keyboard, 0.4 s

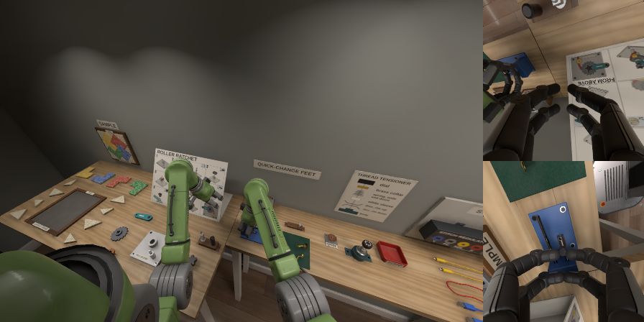R 33 666 410, -8 100 5, -54 0 -84, 7, tips 18 -12 130, 18 11 130, -18 6 130, -18 -6 129. L -118 561 476, 33 90 29, -80 10 59, 10, tips 18 13 147, 18 -13 147, -18 -13 146, -18 13 147. Base. Camera 718, 0 59 81, 100 0 0

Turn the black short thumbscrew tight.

R> d10 f1 w6 e35 x7
